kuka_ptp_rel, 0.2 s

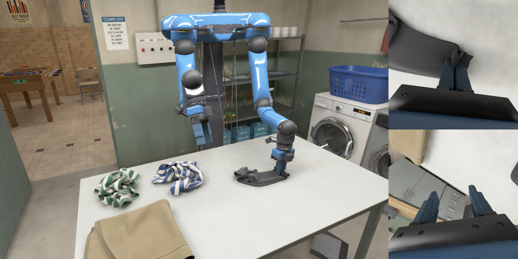R joints 6 38 94 8 -106 -59, 688 -250 1124, 45 9 -89, -76 56 -32, 60. L joints -8 23 73 2 -96 20, 574 143 857, 1 -3 -100, -21 98 -3, 8. Torso joints 737. Base. Camera 1395 -415 1476, -91 16 -39, 19 98 -3

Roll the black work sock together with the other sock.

R: PTP_REL {A1 -0.01, A2 -0.01, A3 0.05, A4 -0.01, A5 -0.03, A6 0.01}
L: PTP_REL {A1 -0.38, A2 0.10, A3 -0.11, A4 -0.01, A5 0.05, A6 0.37}
L: GRIP(4.2)
